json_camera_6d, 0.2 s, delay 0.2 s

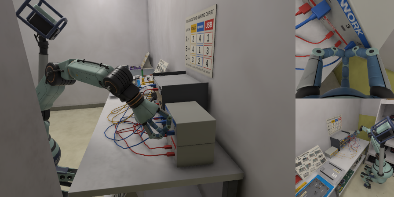R 60 127 641, 62 74 25, 38 0 -93, 2, tips 0 -9 132, 8 4 130, -7 7 133. Base. Camera 448, -6 -95 -31
{"arm": {"position": [0.060, 0.127, 0.641], "rotation": [0.687, -0.671, 0.280, 0.379, 0.001, -0.926], "gripper": 0.002, "thumb": [0.000, -0.009, 0.132], "index": [0.008, 0.004, 0.130], "middle": [-0.007, 0.007, 0.133]}, "base": [0.000, 0.000, 0.000]}

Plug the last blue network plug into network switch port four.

{"arm": {"position": [-0.005, 0.080, 0.635], "rotation": [0.694, -0.664, 0.279, 0.383, 0.011, -0.924], "gripper": 0.045, "thumb": [0.000, -0.031, 0.134], "index": [0.026, 0.015, 0.133], "middle": [-0.027, 0.016, 0.133]}, "base": [0.000, 0.000, 0.000]}
